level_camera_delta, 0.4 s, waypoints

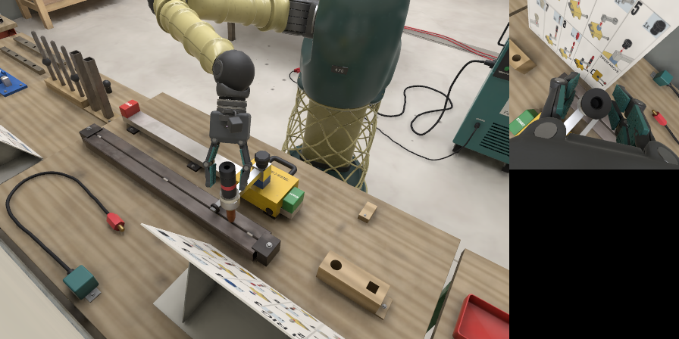R -54 544 506, -6 82 -57, -99 1 13, 60. Base. Camera 1611, 1 71 70, 100 -1 0

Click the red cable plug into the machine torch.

R499477510501500500500 B500500500
